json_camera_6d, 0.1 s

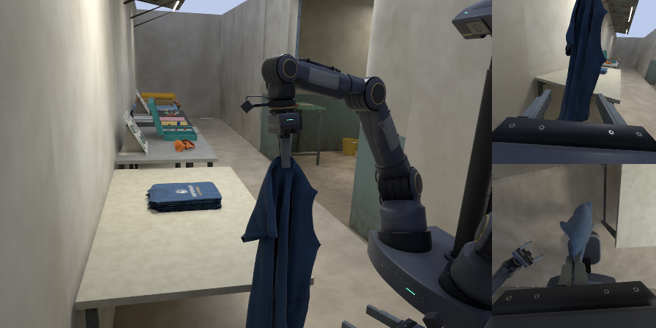R 96 -3 962, 7 99 15, -21 -13 97, 3. L 240 326 818, -65 -22 73, 76 -14 63, 79. Base. Camera 706, 4 -97 -26
{"right": {"position": [0.096, -0.003, 0.962], "rotation": [-0.976, 0.098, -0.196, -0.208, -0.133, 0.969], "gripper": 0.003}, "left": {"position": [0.240, 0.326, 0.818], "rotation": [0.042, -0.965, -0.257, 0.761, -0.136, 0.634], "gripper": 0.079}, "base": [0.000, 0.000, 0.000]}

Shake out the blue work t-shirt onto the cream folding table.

{"right": {"position": [0.093, 0.002, 0.961], "rotation": [-0.937, 0.098, -0.335, -0.348, -0.170, 0.922], "gripper": 0.000}, "left": {"position": [0.239, 0.340, 0.823], "rotation": [0.041, -0.966, -0.256, 0.760, -0.137, 0.635], "gripper": 0.079}, "base": [0.000, 0.000, 0.000]}
